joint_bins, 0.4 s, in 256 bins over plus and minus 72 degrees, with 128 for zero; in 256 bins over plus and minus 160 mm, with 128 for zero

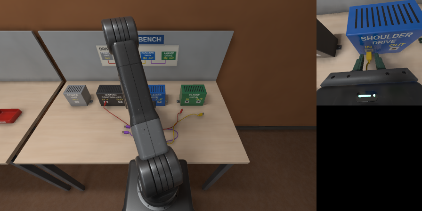R joints -20 59 106 27 -32 -9, 574 72 56, 71 1 -70, 1 -100 0, 32. Torso joints 537. Base. Head 0 48. Camera -89 1 777, 67 0 -74, 0 -100 0

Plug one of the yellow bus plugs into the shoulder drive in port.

128 128 128 128 128 128 0 128 128 128 128 128 128
